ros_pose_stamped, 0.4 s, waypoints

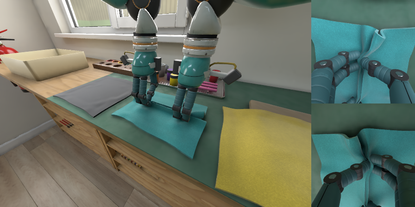R 428 58 25, 0 1 -100, -100 7 0, 0, tips 0 4 140, 12 20 145, -12 21 146. L 438 181 25, 0 0 -100, 100 -9 0, 0, tips 0 4 141, 12 -13 145, -12 -12 145. Base. Head 25 35. Camera 188 37 210, 74 35 -57, 42 -91 0
right_pose: {position: {x: 0.4285, y: 0.0581, z: 0.0247}, orientation: {x: -0.680, y: 0.733, z: 0.002, w: 0.002}}
right_gripper: {position: 0.0000}
right_thumb: {thumb_x: 0.0000, thumb_y: 0.0041, thumb_z: 0.1402}
right_index: {index_x: 0.0115, index_y: 0.0197, index_z: 0.1452}
right_middle: {middle_x: -0.0115, middle_y: 0.0210, middle_z: 0.1455}
left_pose: {position: {x: 0.4380, y: 0.1812, z: 0.0252}, orientation: {x: -0.738, y: -0.675, z: 0.001, w: 0.001}}
left_gripper: {position: 0.0000}
left_thumb: {thumb_x: 0.0000, thumb_y: 0.0037, thumb_z: 0.1407}
left_index: {index_x: 0.0115, index_y: -0.0131, index_z: 0.1452}
left_middle: {middle_x: -0.0115, middle_y: -0.0124, middle_z: 0.1452}
base: {forward: 0.0000, left: 0.0000, turn_left: 0.000}
head: {pan: 0.436, tilt: 0.611}

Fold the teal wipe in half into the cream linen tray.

right_pose: {position: {x: 0.4284, y: 0.0582, z: 0.0501}, orientation: {x: -0.679, y: 0.734, z: 0.001, w: 0.003}}
right_thumb: {thumb_x: 0.0000, thumb_y: 0.0240, thumb_z: 0.1258}
right_index: {index_x: 0.0115, index_y: -0.0012, index_z: 0.1372}
right_middle: {middle_x: -0.0115, middle_y: -0.0030, middle_z: 0.1365}
left_pose: {position: {x: 0.4377, y: 0.1816, z: 0.0503}, orientation: {x: -0.742, y: -0.670, z: 0.001, w: 0.000}}
left_thumb: {thumb_x: 0.0000, thumb_y: -0.0173, thumb_z: 0.1277}
left_index: {index_x: 0.0115, index_y: 0.0086, index_z: 0.1348}
left_middle: {middle_x: -0.0115, middle_y: 0.0090, middle_z: 0.1349}
base: {forward: -0.0001, left: 0.0000, turn_left: 0.000}
head: {pan: 0.433, tilt: 0.611}
